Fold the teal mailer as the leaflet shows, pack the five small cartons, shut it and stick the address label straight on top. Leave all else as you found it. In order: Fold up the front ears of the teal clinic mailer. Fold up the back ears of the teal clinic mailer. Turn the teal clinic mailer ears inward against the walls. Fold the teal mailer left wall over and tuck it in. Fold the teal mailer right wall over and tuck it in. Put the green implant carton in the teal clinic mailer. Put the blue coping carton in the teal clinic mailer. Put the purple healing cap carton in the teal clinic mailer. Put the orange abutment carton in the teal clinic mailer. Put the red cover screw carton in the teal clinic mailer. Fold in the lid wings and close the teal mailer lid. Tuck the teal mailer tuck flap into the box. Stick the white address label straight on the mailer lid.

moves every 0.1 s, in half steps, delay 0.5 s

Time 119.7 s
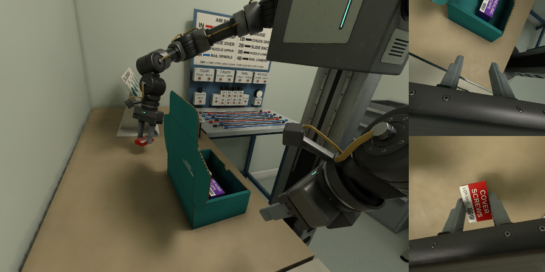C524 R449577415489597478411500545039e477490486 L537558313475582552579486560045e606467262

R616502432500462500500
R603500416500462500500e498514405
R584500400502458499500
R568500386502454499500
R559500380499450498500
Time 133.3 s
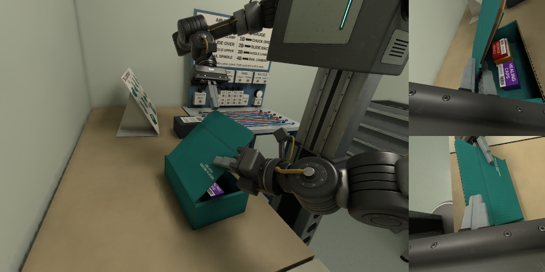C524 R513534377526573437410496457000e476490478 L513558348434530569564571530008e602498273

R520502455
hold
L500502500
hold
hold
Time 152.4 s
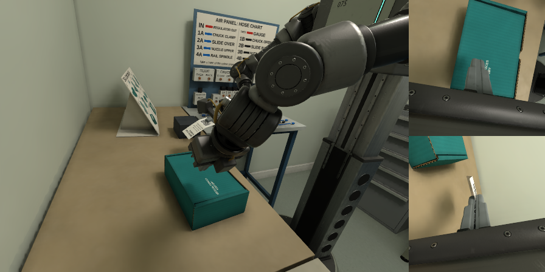C524 R508558411422527444476404489000e551520509 L504561346473580553589500546000e581477308

R513498397500496500500e518502408
R514500403e519500414
R509500438
R505500475
hold
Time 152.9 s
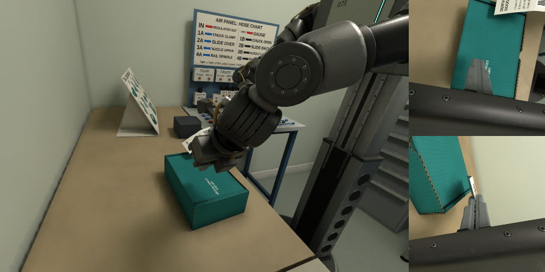C524 R510558388423527443476404488000e553524486 L504561346473580553589500546000e581477308

R501498502
hold
R502510499
R502528499
R502542499 L490506517
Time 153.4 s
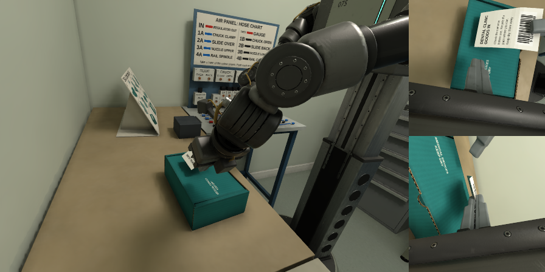C524 R512558372423527442476404487000e556524474 L504562346473580553589500546000e581477308

R500546500500498500500 L473516550
R501548502 L457528580
R498548504 L452536590
R499538503 L460542573
L477550545
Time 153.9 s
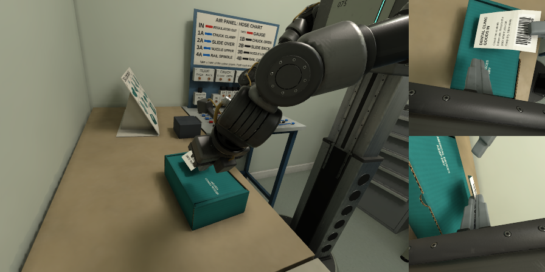C524 R512561372424527441476404487000e558525474 L504561346472580553589500546000e580477308

L493548514
R503500498 L499530503
L500512500
L500508500
R500498500500500500513 L500508500500498500500
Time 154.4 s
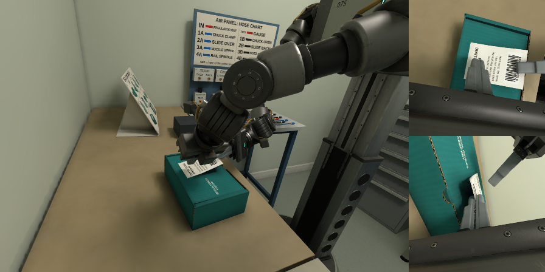C524 R512571372424527441476404488000e562528471 L494569364473580554589500546000e570484326

R500496500
R500496500
hold
hold
R498500501
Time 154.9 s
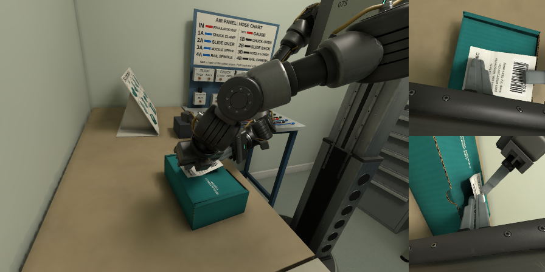C524 R512572372424527441476404487000e563528471 L494574365472580554589500546000e570487329

R505500504
R517500510
R527500515 L501500502
R531498518 L501488502
R533492521e497504521 L516482509
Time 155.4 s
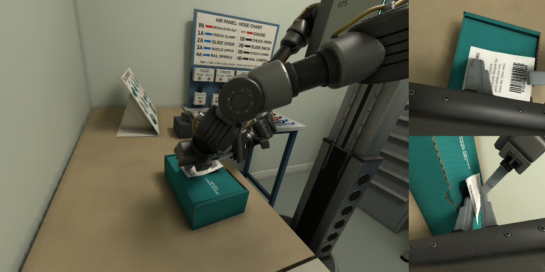C524 R513571372424527441476404487013e562528471 L494574365472579554589500547000e570487329

R536482531 L541484521
R526470543500500500500 L553498525
R509464549 L538512518
R491462554 L516518509
R482464556 L501520504
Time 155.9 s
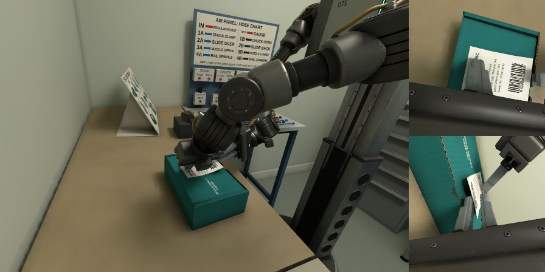C524 R518571375424527441476404487013e563529475 L494573365472580553589500547000e571486326

R480466557500500500540 L497512502
R482464556498500501540e469476555
R484464554498500501540 L504500499
R483464553500500500540 L506486501
R482464556500500500540 L520480508
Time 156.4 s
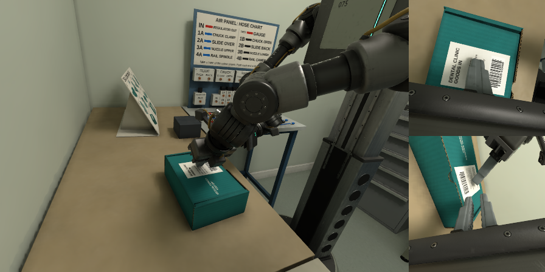C524 R521563386424527441475404487013e557528488 L502574369472580553588500547000e576488320

R482462556 L543482524e523488463
R487468545 L552500527
R496482522 L537514519
R499496506 L516522506
L503520501
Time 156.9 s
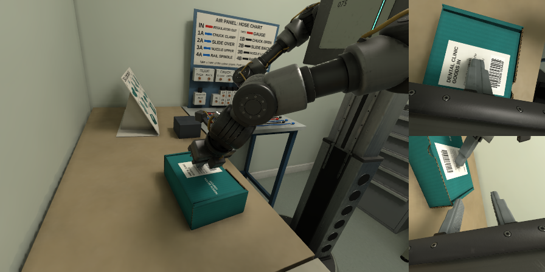C524 R517553402424527441475404487067e551522501 L503572369472580553588500547000e577487317

L500514500
hold
L505486497
L512448492
L524424472500500500540
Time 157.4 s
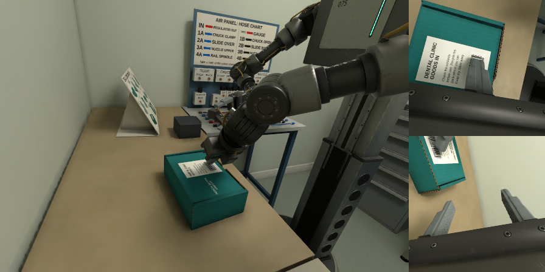C524 R515549407424527441476404487080e549519508 L511574373472580553588500547000e580488314

L546430447500500500540
L566448429500500500540
L570458421500502500540
L569462420500502500540e572462432
L567466421502500499538e576460437
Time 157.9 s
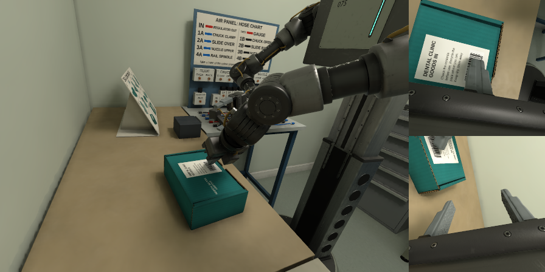C524 R515549407424527441476404488080e549519508 L512567371472580553588500547000e583484308

L568466422
L571464423
L557470438500502500500
L531484467
hold
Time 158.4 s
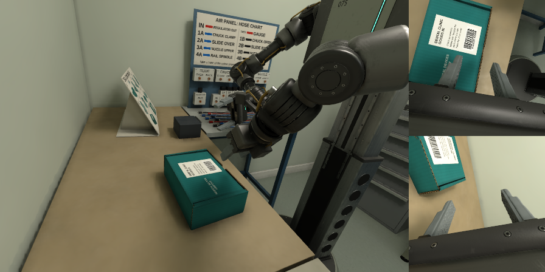C524 R515549407424527441476404487080e549519508 L527557354472580553589501546064e600475291

L497502502
hold
L500500500
hold
R503498498
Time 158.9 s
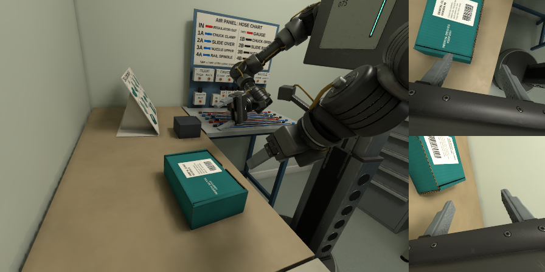C524 R515549407424527441476404487080e549519508 L540550340472580553589501546080e613470283

L501500497
hold
R500500500
hold
hold
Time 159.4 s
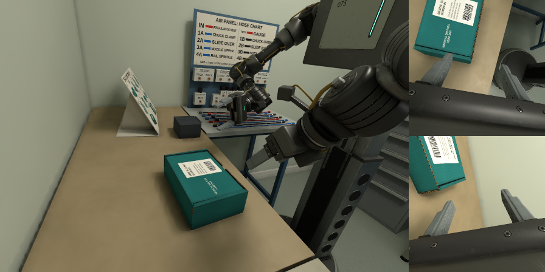C524 R515549407424527441476404487080e549519507 L540550340472580553589500546080e613470283

hold
hold
hold
hold
hold
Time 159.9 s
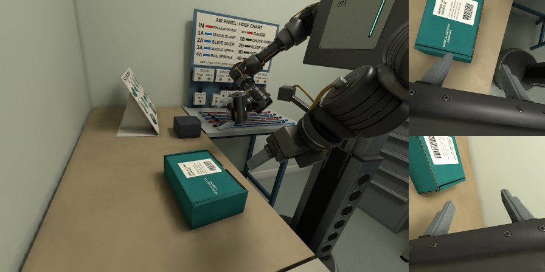C524 R515549407424527441476404487080e549520507 L540550340472580553589500546080e613470283

hold
hold
hold
hold
hold
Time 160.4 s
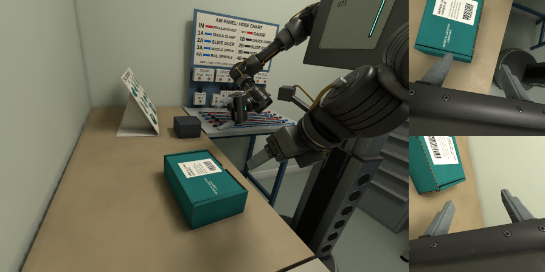C524 R515549407424527441476404487080e550520507 L540550340472580553589500546080e613470283

hold
hold
hold
hold
hold
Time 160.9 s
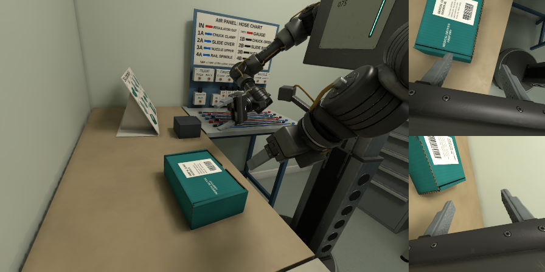C524 R515549407424527441476404487080e550520507 L540550340472580553589500546080e613470283

done
